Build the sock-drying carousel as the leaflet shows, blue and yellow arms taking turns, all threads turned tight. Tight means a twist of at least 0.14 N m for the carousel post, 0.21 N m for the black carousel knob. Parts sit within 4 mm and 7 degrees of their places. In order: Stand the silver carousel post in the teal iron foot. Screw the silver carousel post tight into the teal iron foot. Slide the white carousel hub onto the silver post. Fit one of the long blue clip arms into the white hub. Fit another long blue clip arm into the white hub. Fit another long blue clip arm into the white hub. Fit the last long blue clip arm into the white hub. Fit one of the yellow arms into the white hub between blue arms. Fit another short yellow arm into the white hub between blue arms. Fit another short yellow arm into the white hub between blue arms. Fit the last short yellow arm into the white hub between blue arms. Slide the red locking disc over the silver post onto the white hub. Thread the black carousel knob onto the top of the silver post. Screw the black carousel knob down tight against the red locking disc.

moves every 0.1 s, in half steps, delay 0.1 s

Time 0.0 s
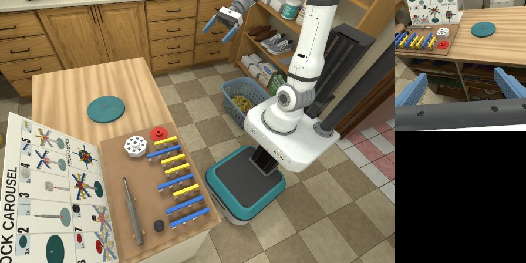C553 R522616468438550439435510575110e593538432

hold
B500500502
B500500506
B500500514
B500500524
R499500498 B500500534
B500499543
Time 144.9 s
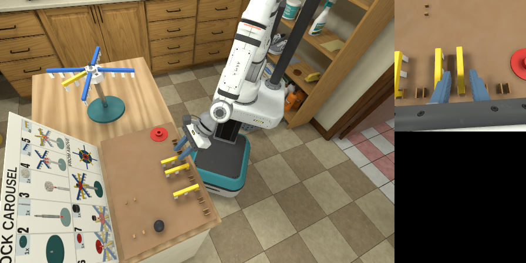C553 R492667349444579474457500590030e548543411

R501520502
hold
hold
R500500500500500500470
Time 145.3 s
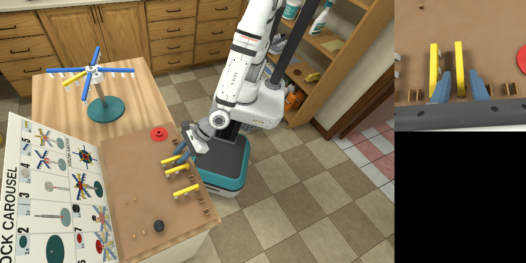C553 R492672349444579474458500591030e546545406

hold
hold
hold
hold
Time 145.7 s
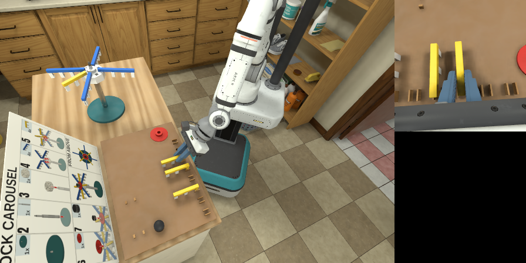C553 R492672349444579474458500591012e546546406

hold
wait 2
R500476500
R498448501500502500500
R498418504500510500500
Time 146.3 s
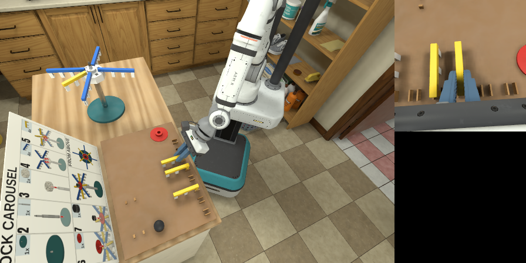C553 R492671349444579474458500591011e546545407

R492404510500518500500
R482396520500526500500
R467398533500530500500
R453406548500532500500
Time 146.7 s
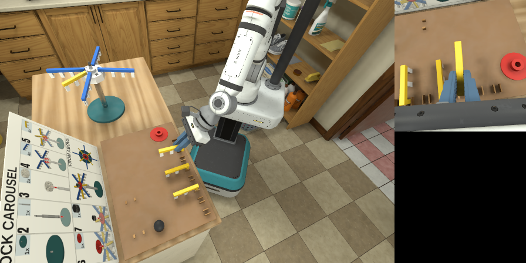C553 R490653350441578480468500595011e553539420

R441414556500532500500
R436418559500534500500
R436418559501534502500
R436418559501532502500
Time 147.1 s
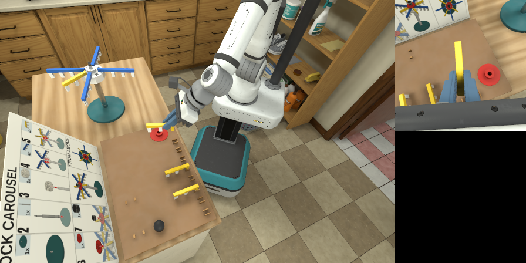C553 R479635360439579493489501599011e555536430

R436420559501532502500
R434424563501534502500
R431432565501534502500
R424442570501532502500
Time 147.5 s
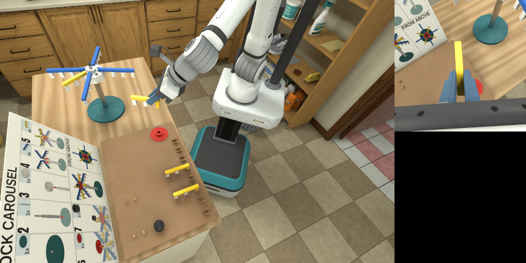C553 R467619372438578507512500599011e556536435

R420454573501532502500
R416468576501532502500
R415480577501532502500
R414490580501532502500
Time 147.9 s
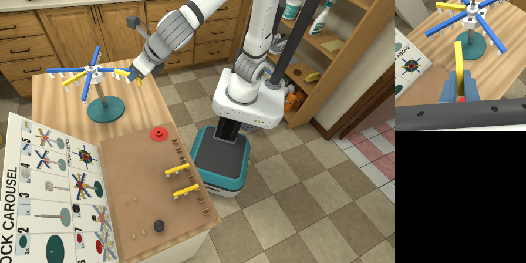C553 R451609387441578521534500594011e551536434

R416498578501532502500
R424500570501530502500
R435500560501524502500
R452500546501516502500
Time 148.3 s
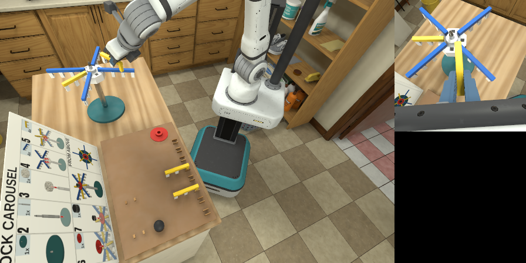C553 R434608402447578533553500585011e541539431

R464500532500510500500
R480500517
R490498510
hold
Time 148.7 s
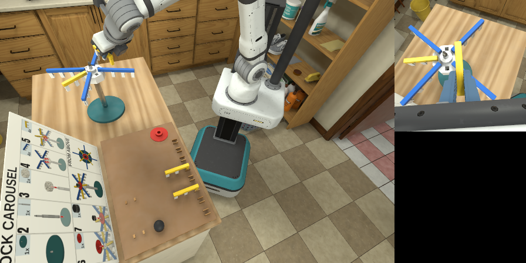C553 R426608409450578538560500580011e535541431

hold
hold
R478502510
R453504523
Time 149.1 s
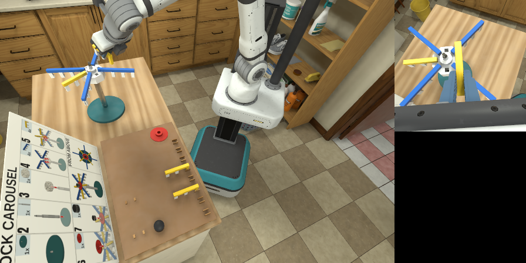C553 R426608410450578538560500580011e535541431

R429510538
R419510542501500502500
R415512542
R415518535
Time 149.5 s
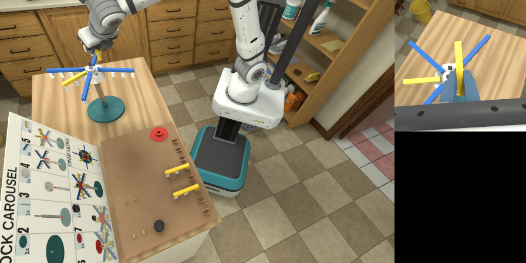C553 R412610417450578538560500580011e527544430

R426534520
R443546506
R466548497
R485542496
